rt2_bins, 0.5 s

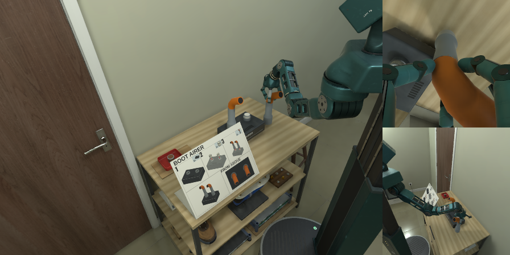R 258 -549 205, 0 0 -100, -79 62 0, 35, tips 0 -25 150, 23 13 151, -22 13 151. Base. Camera 354 750 1009, 25 -75 -61, -97 -23 -11

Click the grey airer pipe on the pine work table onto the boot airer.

0 166 139 196 127 128 126 219 128 128 128 128 128 128 128 128 128 128 128 128
